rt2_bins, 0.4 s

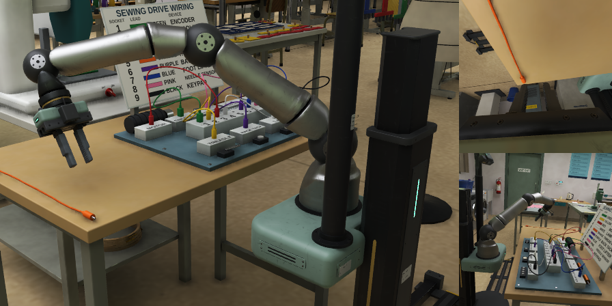R 374 483 95, -57 2 -82, -7 -100 2, 28. Base. Camera -645 1133 539, 63 -70 -34, -74 -67 1

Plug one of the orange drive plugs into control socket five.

0 111 160 113 132 150 141 190 128 128 128
